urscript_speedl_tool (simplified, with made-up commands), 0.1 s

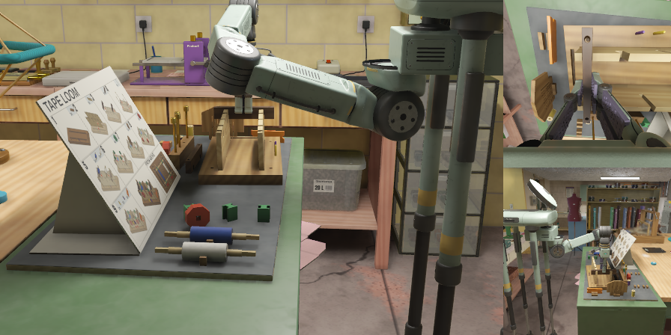R -22 313 1573, -1 100 1, -2 1 -100, 12. Base. Camera 1306, 0 29 96, 100 0 0

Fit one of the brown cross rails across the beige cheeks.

speedl(in_tool([0.026, 0.003, 0.003, 0.00, 0.00, 0.00]), a=5)
rq_move(240)
set_base([0.000, 0.000, 0.00])
